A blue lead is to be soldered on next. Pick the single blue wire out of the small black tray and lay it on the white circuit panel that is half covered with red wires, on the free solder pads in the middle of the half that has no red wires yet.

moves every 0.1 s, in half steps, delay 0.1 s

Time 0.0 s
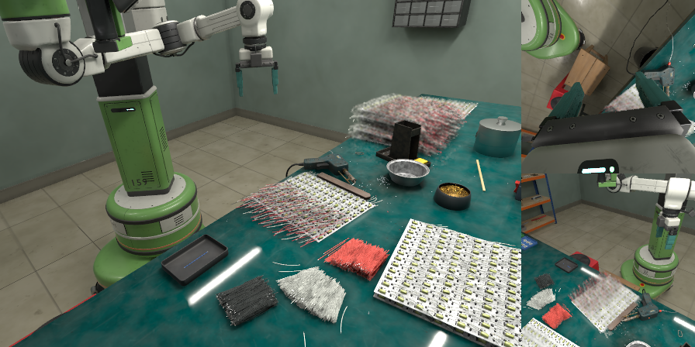C528 R494565496500600500600500503094e423524534

hold
Re500492500
Re494478503
Re492466503
R497504490500500500460e496472500
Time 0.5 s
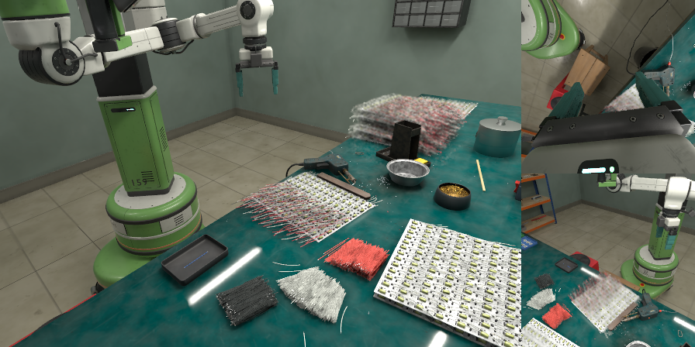C528 R494565496500600500600500503094e423522534

R490514467500500500460e505490495
R483526442500500500460e511508493
R478536422500500500467e519516488
R477542410502502500500
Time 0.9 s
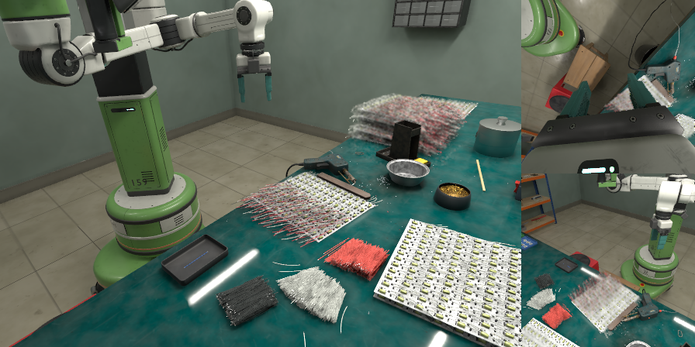C528 R492569488500600500600500503063e423519534

R475542406508510497500
R475540406513516494500
R475538408517520494500e547500458
R477538406517520494500e554494447
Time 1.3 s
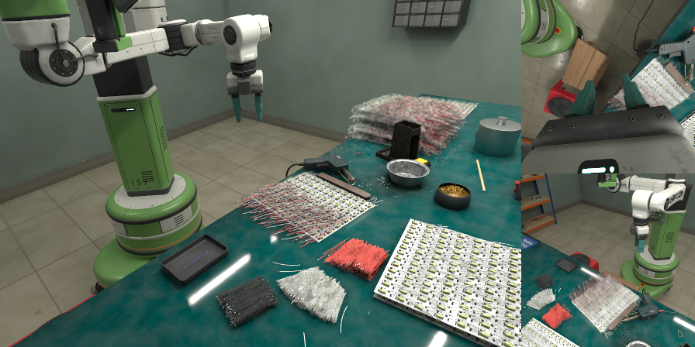C528 R486578469503600507600498495045e430523529

R477536406517520494500e559494436
R477534406517522492500e560496428
R476530404517522492500
R474530404517522494500
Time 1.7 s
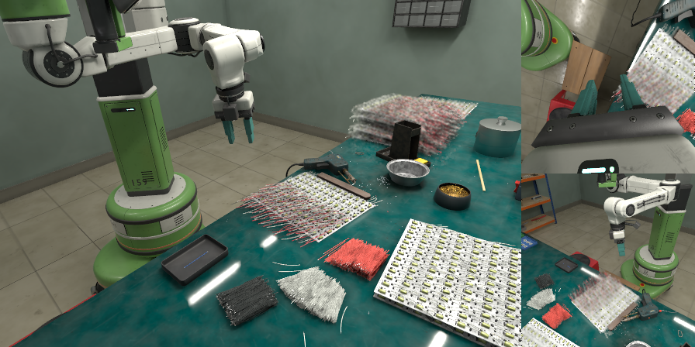C528 R481586449510598519598494479044e442522516

R474530404517520494500
R476528404517520494500
R476526404519520494500e549500385
R476524402519522492500
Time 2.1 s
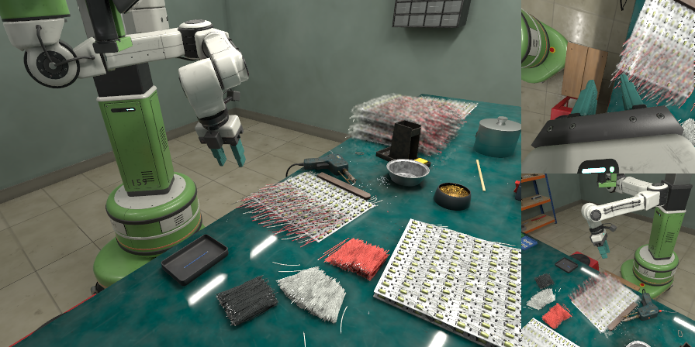C528 R476592429518594530593493464044e453523496

R476524402517522492500
R476524400517520494500
R476522402517520494500
R476522402517522492500
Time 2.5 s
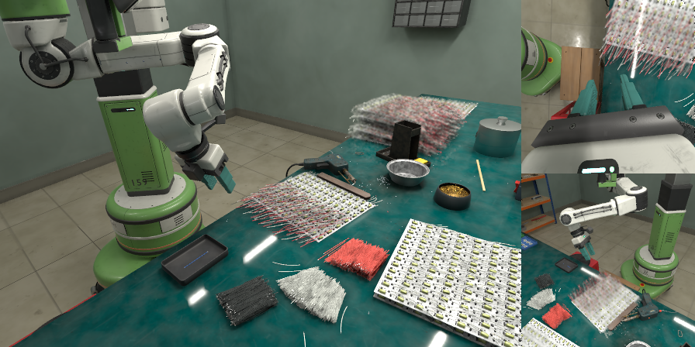C528 R471597409528588539586494450044e460525470

R476526402517522492500
R500496498498502500500
hold
R500496498500500500500
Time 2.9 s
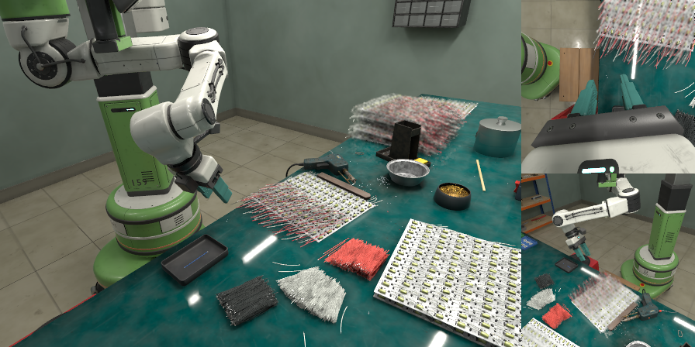C528 R469598405530587540585495447044e461526461

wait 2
R500498498
hold
Re502496498
R500500498e502490498
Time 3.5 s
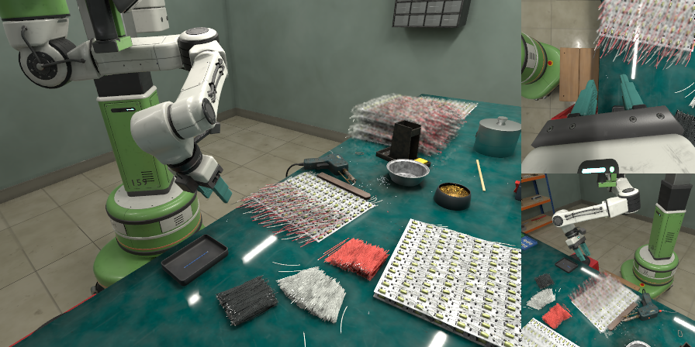C528 R470598405530587540585495447044e461526461

Re502488496
Re500490498
Re500488496
Re497484494
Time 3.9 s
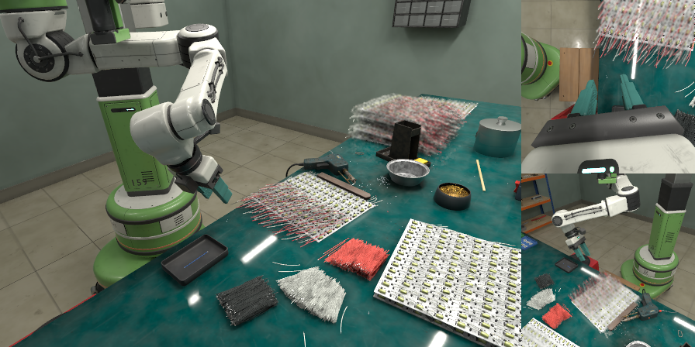C528 R470598404530587540585495447044e461524460

Re497484494
Re498482496
Re497482494
Re497482494
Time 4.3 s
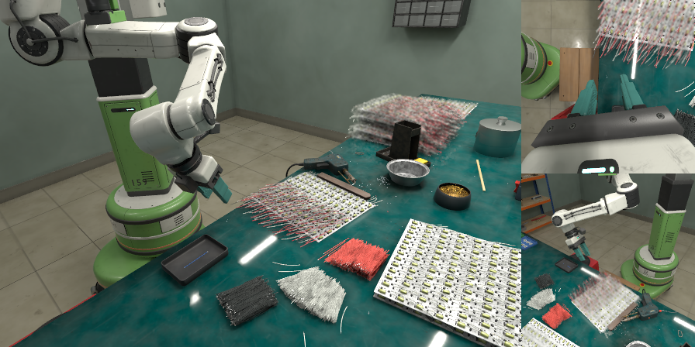C528 R470598404530587540585495447044e461521459

Re497484494
Re498484496
R500498500e498486496
Re498488496
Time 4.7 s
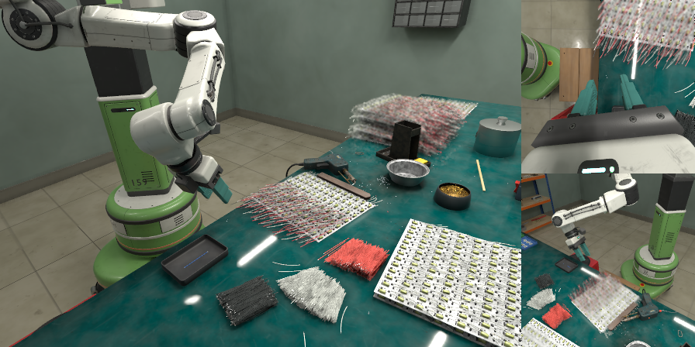C528 R470598405530586540585495447044e460517458

Re498490498
R500498500
hold
hold
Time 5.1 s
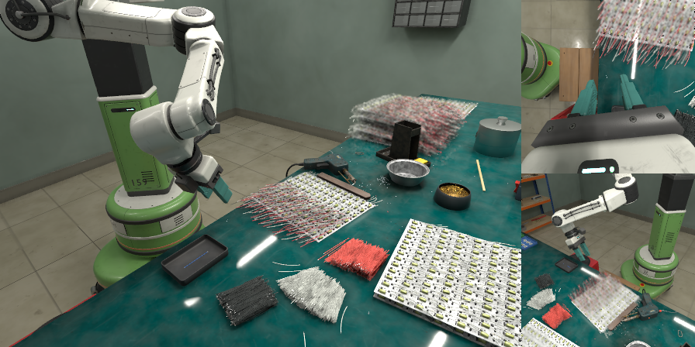C528 R470598404530587540585495447044e460515457

hold
hold
hold
R493504477504506498500
R486510451509510495500
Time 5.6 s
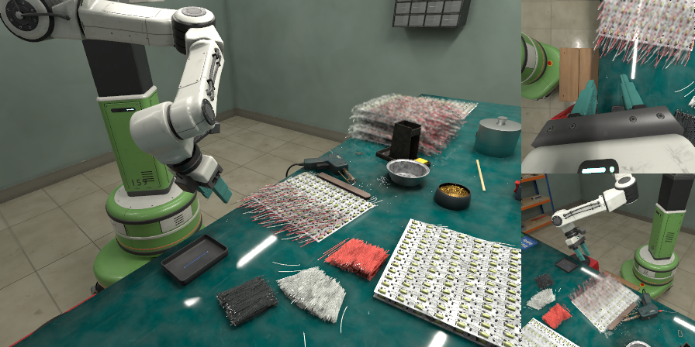C528 R470598404530586540585495447044e460515457

R479518428513516494500
R480524420515518494500
R480530422515518494500e471520391
R482534432513516494500e469520407
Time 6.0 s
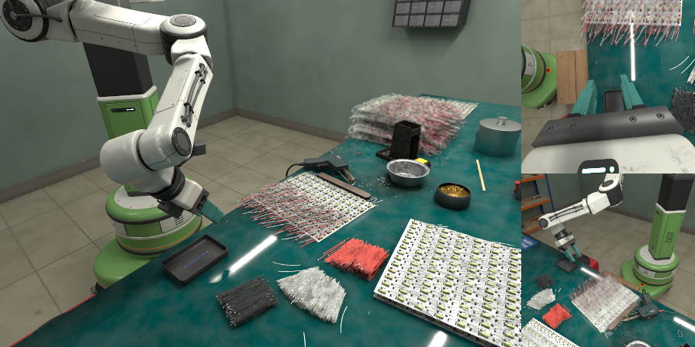C528 R465602389538581545578498437044e457519440

R488534451509512495500e472520433
R492532471506510497500
R498516486
hold
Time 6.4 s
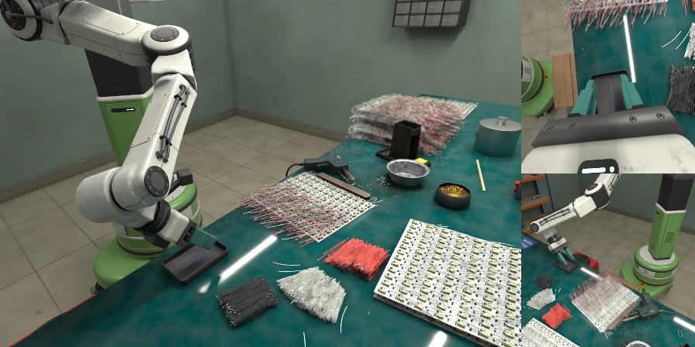C528 R463609380544577546572500431044e451523424

R500500500500500500500
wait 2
R498500500500500500470
R498504496
R495506495
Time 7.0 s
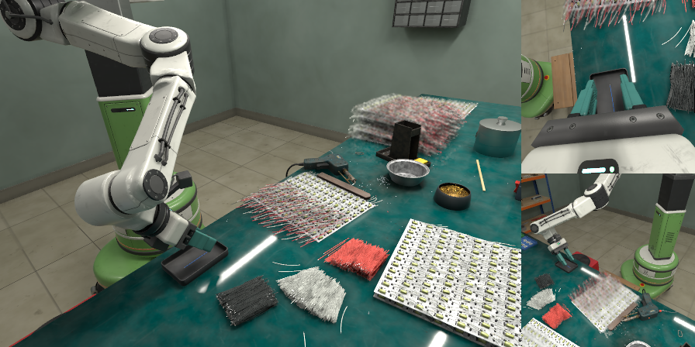C528 R463610380545577546572500431044e450523424

R493506493
R493506495
R495508495
R495508493
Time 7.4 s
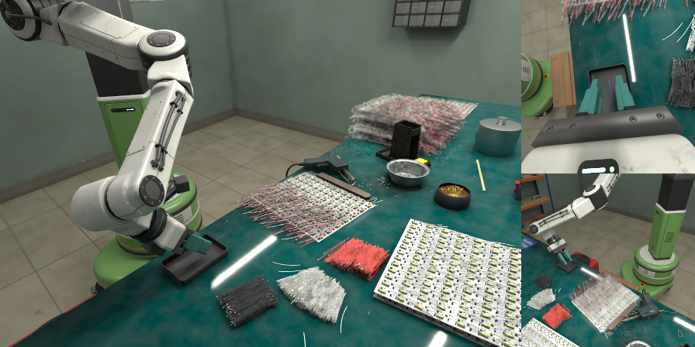C528 R462611379545577546572500431023e449525422

R495508493
R493508493
R493508495500498500500
R493506495
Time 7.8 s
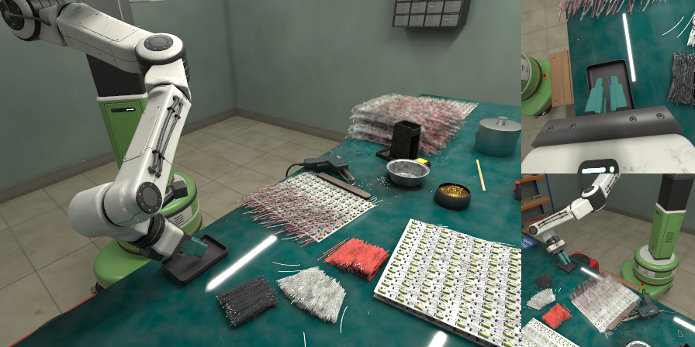C528 R461613377545577546572500431014e448526421

R495508495
R498510496
R500510498
R500510500
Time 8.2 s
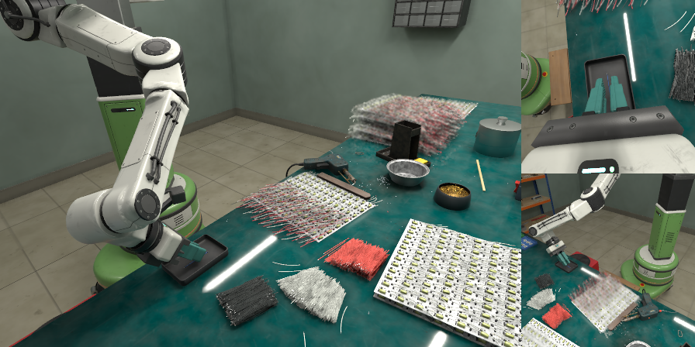C528 R460615376544577547573500431014e447528419

R500512500
R500512500
R500500500
hold
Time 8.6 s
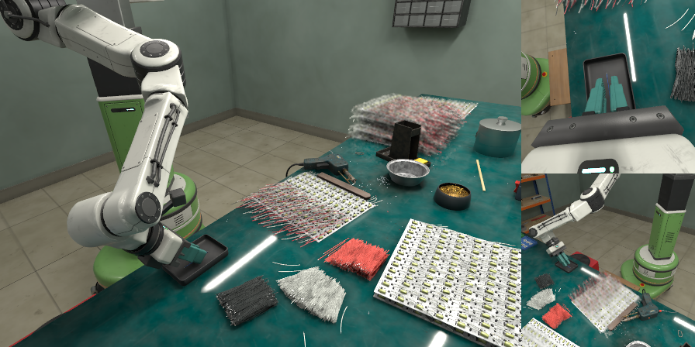C528 R460616376544576547573500431014e446529419

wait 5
R500502502500500500487
hold
hold
hold
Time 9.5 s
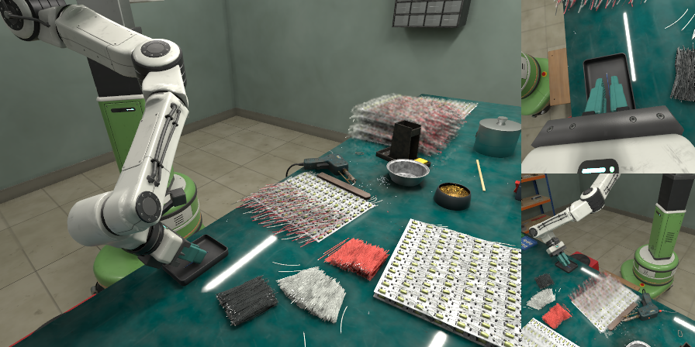C528 R460616376544577547573500431014e446529419

hold
R500502500
hold
hold
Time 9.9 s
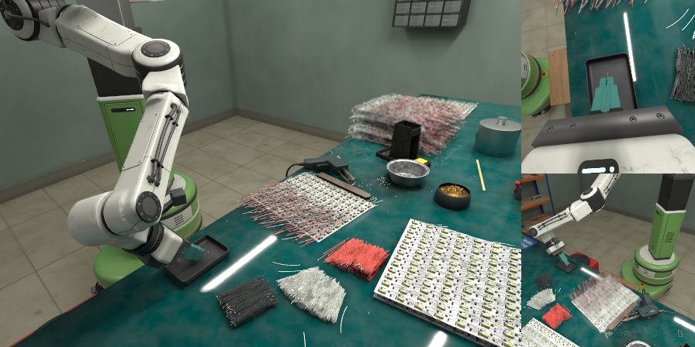C528 R460616376544576547573500431000e446529419

R504486503
R513470510
R540454529500502500500
R562450549500504500500
R580458563500506500500
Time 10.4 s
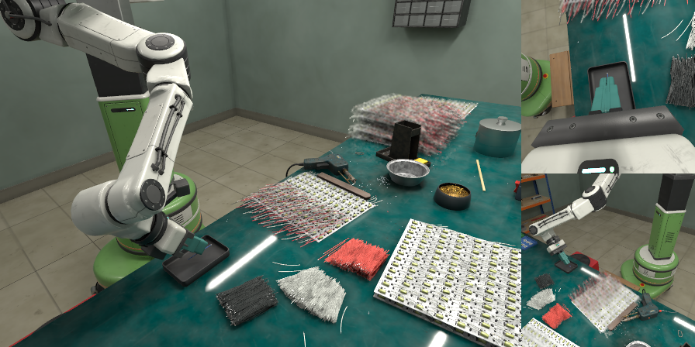C528 R464611379545577546572500431000e449525423

R585470568500506500500e533458571
R587480570500506500500
R587484570500506500500
R587490568500506500500
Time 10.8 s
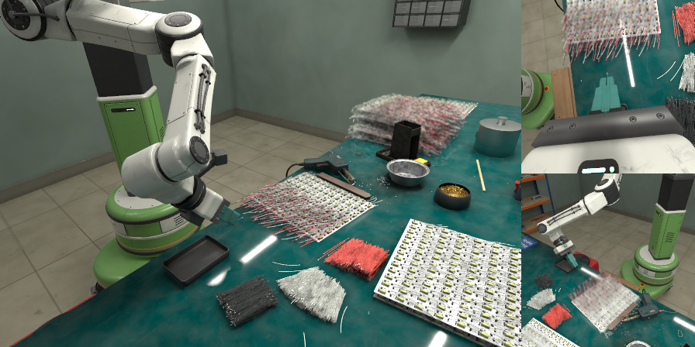C528 R481604392546577544569500428000e457517437

R589492568500506498500
R589498570500506500500
R589500570500506500500
R587504568500506500500e503492544
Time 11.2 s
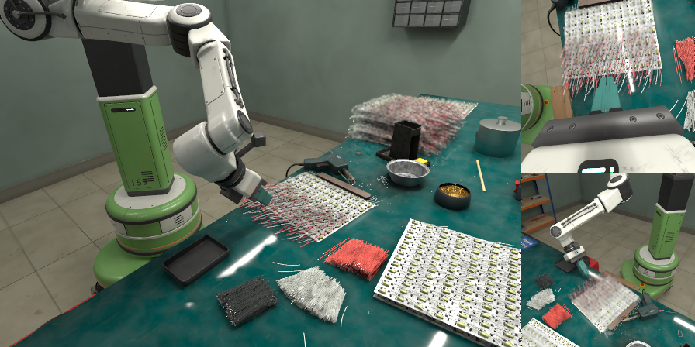C528 R500603406548577542566500425000e459514451

R587508568500506498500
R587514568500506498500
R585520568500508500500
R578524561
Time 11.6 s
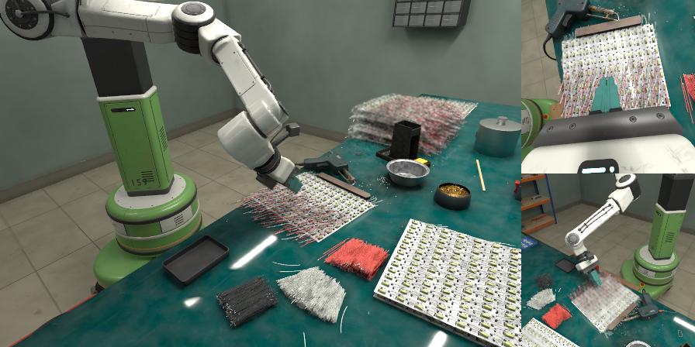C528 R518605421550576541563500422000e460514459

R567528552500506500500
R545534535
R527532521
R511520507
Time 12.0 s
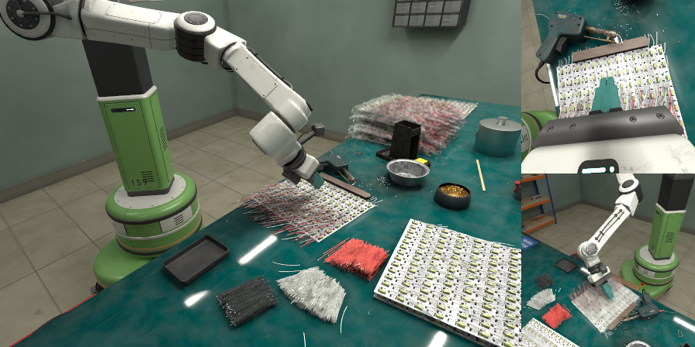C528 R532610432551577539560500420000e459519462

hold
R500500500
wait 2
R500500502
R502504504
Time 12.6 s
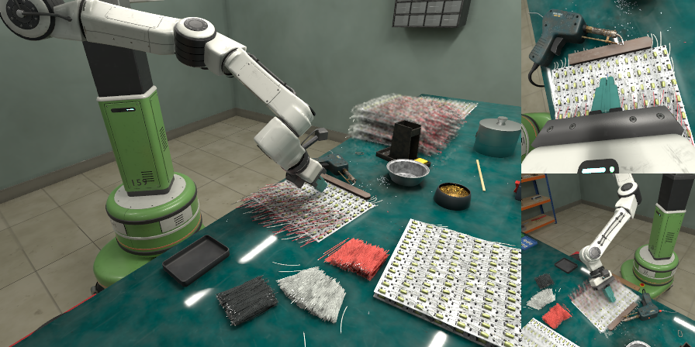C528 R534613432552576539560500420000e458521461

R503506508
R503508508
R505508507
R502510504
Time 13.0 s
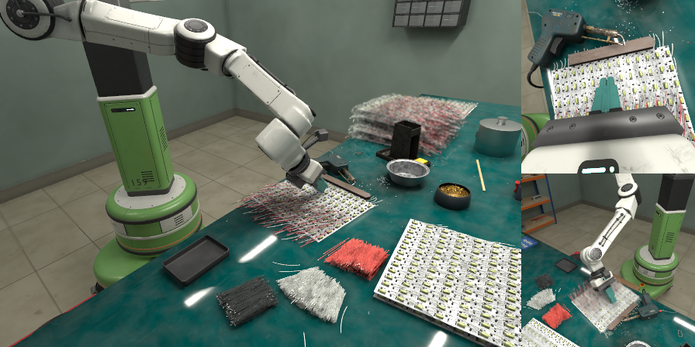C528 R534614434552576539560500420000e458522461

R500510500
R498512500
R500500500
hold
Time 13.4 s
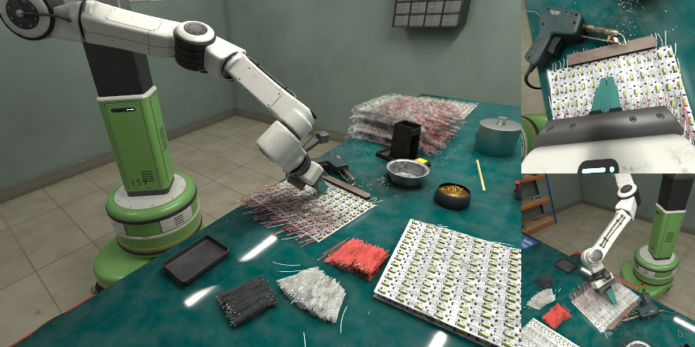C528 R535616434552576539560500420000e458524461

hold
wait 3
R498500500500500500511
R498498500
hold
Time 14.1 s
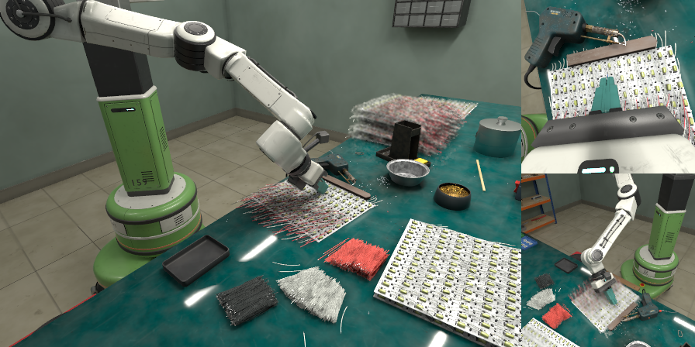C528 R535616434552576539560500420000e458524461

R500498500
hold
hold
R500498500500500500540
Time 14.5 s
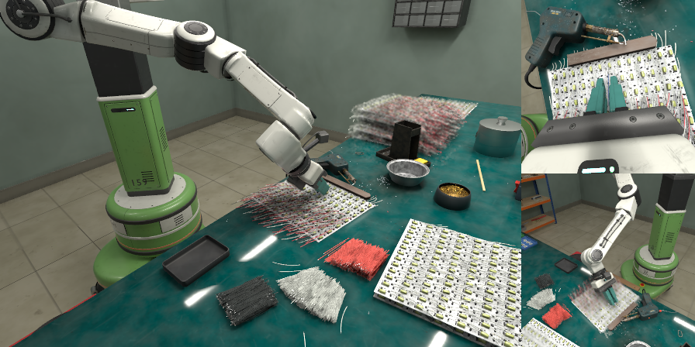C528 R535616434552576539560500420011e458523461

R498484498500500500540
R494466497500500500537
R490436501
R489414509
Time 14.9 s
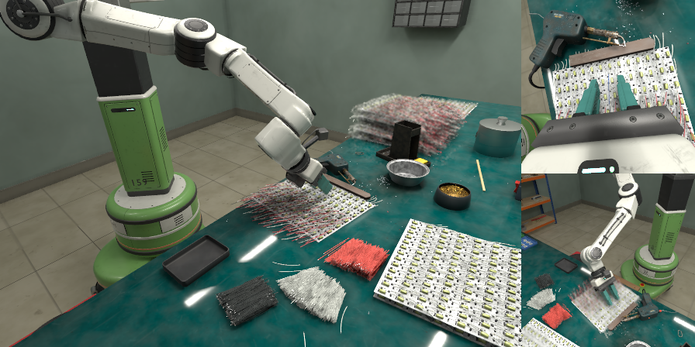C528 R534612434552576539560500420038e458521463

R493412523
R496426533e500440550
R498448532
R497466527500500500500
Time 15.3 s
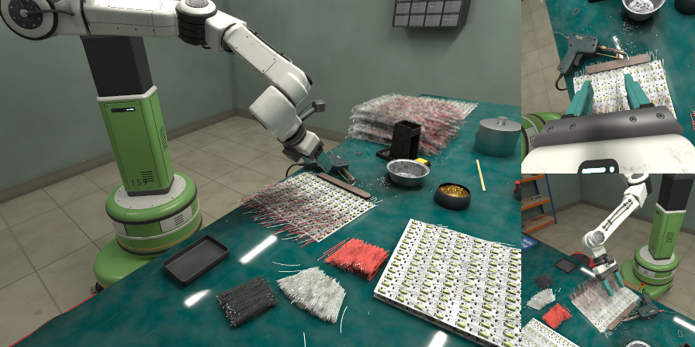C528 R533596438552576538560500420057e459509473

R498484516
hold
hold
hold
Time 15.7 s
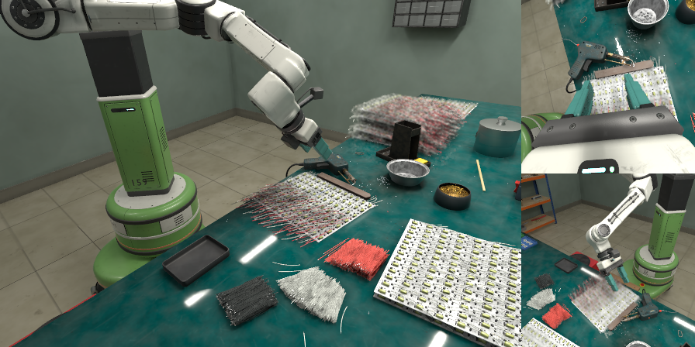C528 R532591442552576538559500420057e459505477

hold
hold
R500498500
hold
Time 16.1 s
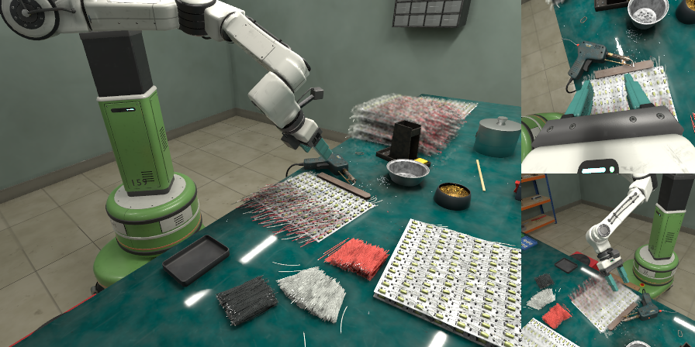C528 R532591441552576538560500420057e459505477

hold
hold
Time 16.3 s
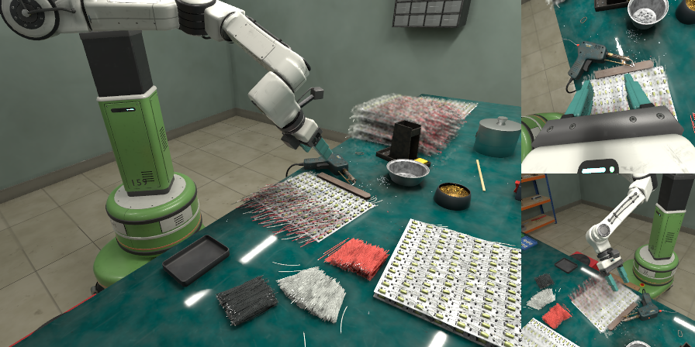C528 R532591441552576538560500420057e459505477

hold
hold
hold
hold
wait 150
done
